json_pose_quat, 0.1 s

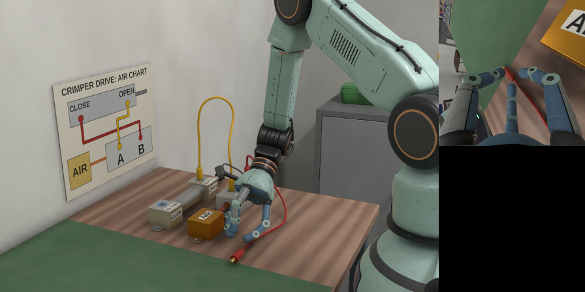R 369 -36 43, 2 77 -64, -2 -64 -77, 28, tips 0 -22 147, 19 11 147, -19 11 146. Base. Camera -81 837 557, 47 -83 -31, -88 -48 -2
{"arm": {"position": [0.369, -0.036, 0.043], "rotation": [0.425, -0.905, 0.013, -0.007], "gripper": 0.028, "thumb": [0.000, -0.022, 0.147], "index": [0.019, 0.011, 0.147], "middle": [-0.019, 0.011, 0.146]}, "base": [0.000, 0.000, 0.000]}

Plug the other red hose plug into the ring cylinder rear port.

{"arm": {"position": [0.364, -0.032, 0.041], "rotation": [0.425, -0.905, 0.009, -0.005], "middle": [-0.019, 0.011, 0.147]}}
